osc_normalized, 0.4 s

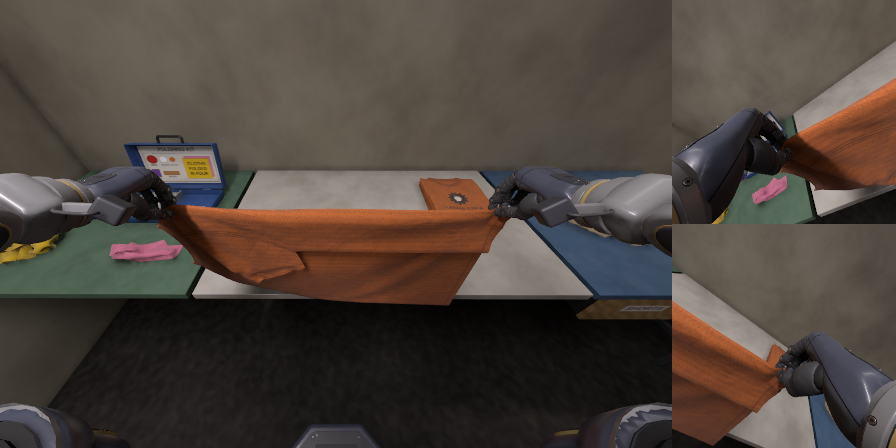R 439 -306 1187, 41 0 -91, 91 0 41, 0, tips 16 48 121, 22 59 126, 4 55 125, -13 50 122, -28 52 109. L 439 311 1187, 40 0 -92, -92 -1 -40, 1, tips 14 -44 122, 17 -60 125, 3 -59 126, -13 -54 122, -27 -54 109. Base. Head 0 42. Camera 115 0 1449, 74 0 -67, 0 -100 0

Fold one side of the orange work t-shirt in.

[-0.032, 0.003, 0.215, 0.002, -0.057, 0.010, 1.00, 0.000, 0.000, 0.000, 0.000, 0.000, 0.000, 0.000, 0.000, 0.000, 0.000, 0.000, 0.000, 0.000, 0.000, 0.000, -0.033, 0.000, 0.213, 0.003, -0.054, -0.002, 1.00, 0.000, 0.000, 0.000, 0.000, 0.000, 0.000, 0.000, 0.000, 0.000, 0.000, 0.000, 0.000, 0.000, 0.000, 0.000, 0.000, 0.000, 0.000, 0.000, 0.000]
